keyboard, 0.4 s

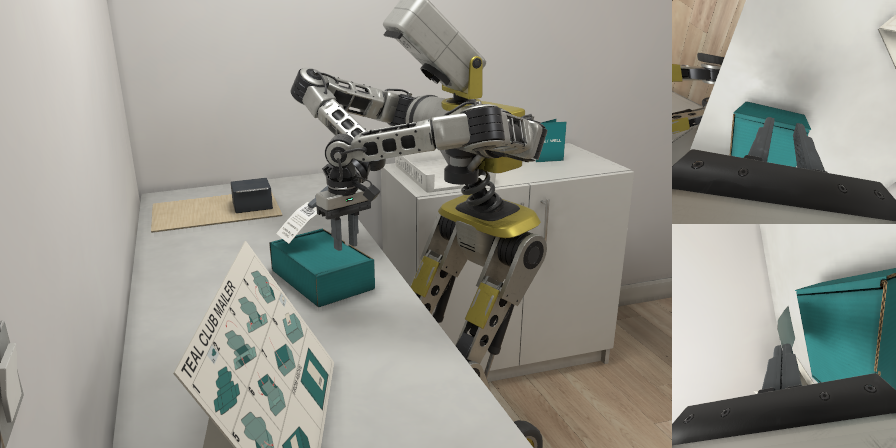R -81 560 1556, -75 43 -50, 38 90 21, 0. L -7 578 1356, 0 100 0, -85 0 -52, 28. Base. Camera 1534, -2 37 93, 100 5 0

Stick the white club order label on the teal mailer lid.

R> d21 f5 s25 q2
